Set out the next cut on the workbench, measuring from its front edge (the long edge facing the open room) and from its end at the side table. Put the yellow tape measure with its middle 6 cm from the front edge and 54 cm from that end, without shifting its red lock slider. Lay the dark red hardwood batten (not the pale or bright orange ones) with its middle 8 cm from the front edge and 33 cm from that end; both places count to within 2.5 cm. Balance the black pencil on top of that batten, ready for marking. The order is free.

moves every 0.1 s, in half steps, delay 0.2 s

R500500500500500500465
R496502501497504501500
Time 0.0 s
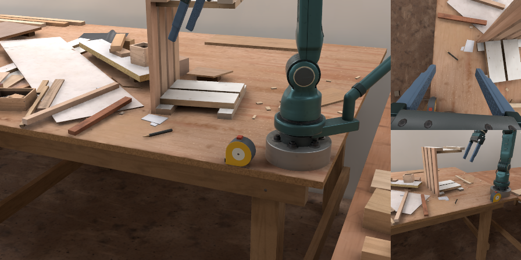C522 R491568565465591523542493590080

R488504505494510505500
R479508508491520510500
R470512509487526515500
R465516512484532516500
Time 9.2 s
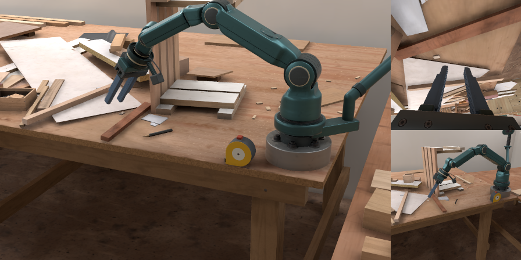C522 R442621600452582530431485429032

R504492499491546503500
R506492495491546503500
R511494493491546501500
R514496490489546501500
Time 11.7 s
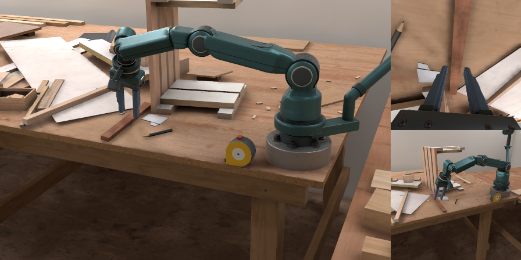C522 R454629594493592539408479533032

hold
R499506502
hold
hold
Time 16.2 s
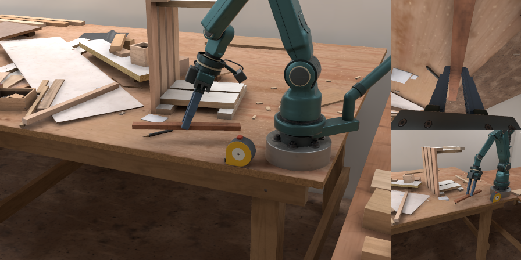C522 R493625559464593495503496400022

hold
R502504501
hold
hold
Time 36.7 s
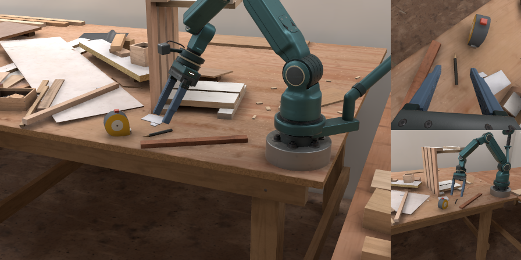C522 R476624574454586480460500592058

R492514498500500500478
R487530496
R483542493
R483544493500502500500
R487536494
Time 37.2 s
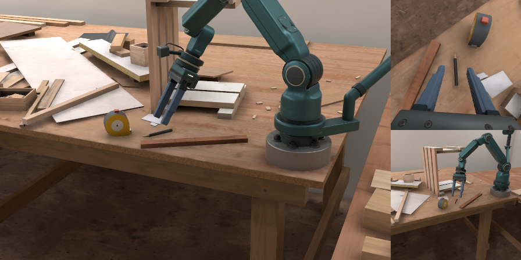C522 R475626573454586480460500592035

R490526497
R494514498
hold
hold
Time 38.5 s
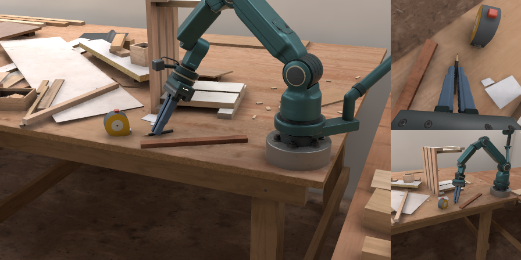C522 R472633572454586480460500592006

R507446490497504503500
R519434479496510507500
R541436463495522509500
R565450447495530509500
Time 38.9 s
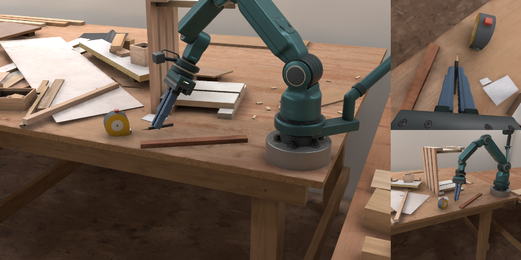C522 R473627571453586480462500592006

R589474438497534503500
R601498438499532496500
R591522451501526490500
R568538469502518488500
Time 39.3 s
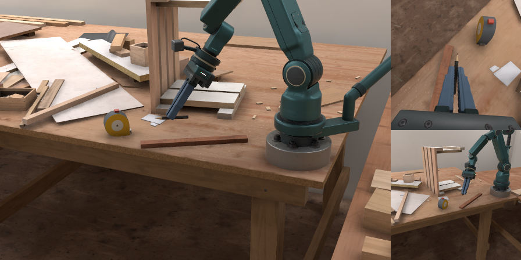C522 R484619563446583488478500598006

R540540485501510490500
R520532496
R508520501
hold
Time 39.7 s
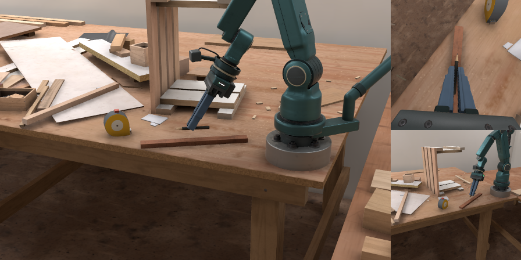C522 R495625558450586494489500599006

hold
hold
hold
R499510497
R499518497
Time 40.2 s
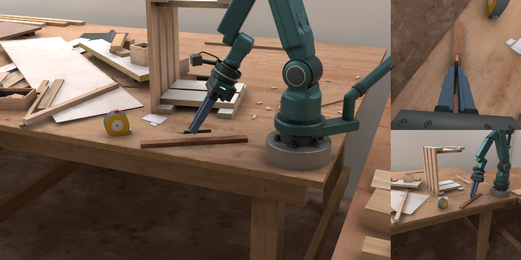C522 R496626558450587494489500599006

R500520500
R500516500
R500512500
R500508500
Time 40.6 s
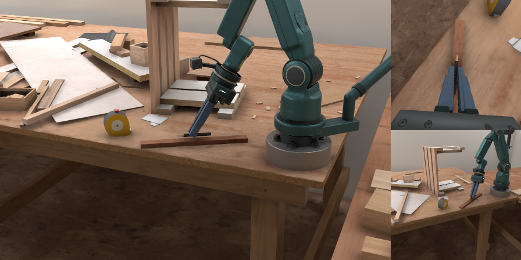C522 R496629558450587494489500599006

hold
hold
hold
R500500500502500501516
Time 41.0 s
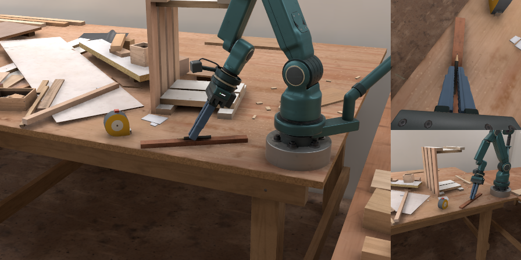C522 R496630558450587494489500599006

hold
hold
hold
hold
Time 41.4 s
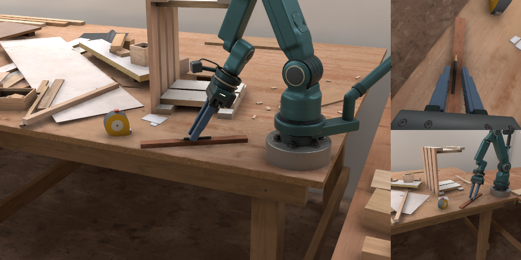C522 R496630558450586495489500599022

hold
R502494501500500500523
R506488502
R508478501
R512470502
R515462500
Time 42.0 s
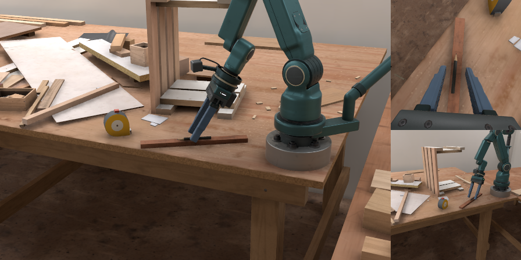C522 R496629558450586495489499599045

R516456501
R518448502
R522442503
R526434504
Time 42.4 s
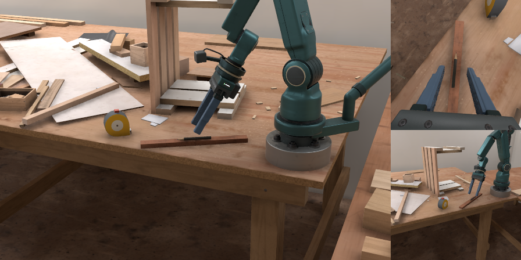C522 R498623558450586495489500599045

R529430503
R528434505
R524442503
R516462503
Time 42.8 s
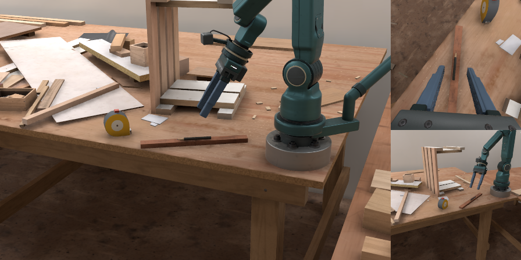C522 R502612558450586494488500599045

hold
hold
hold
hold
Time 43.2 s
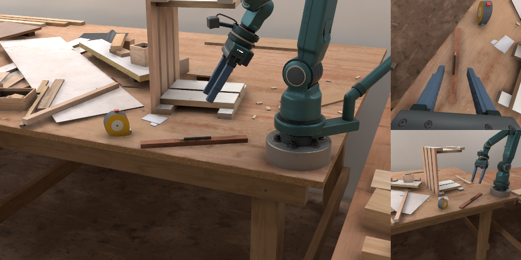C522 R506605559450586495489500599045

hold
hold
hold
hold
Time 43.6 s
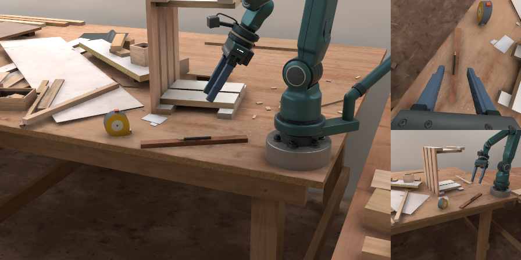C522 R506605559450586495489500599045

hold
hold
hold
hold
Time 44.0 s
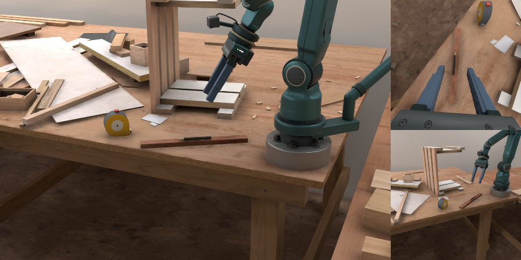C522 R506605559450586495489500599045

done
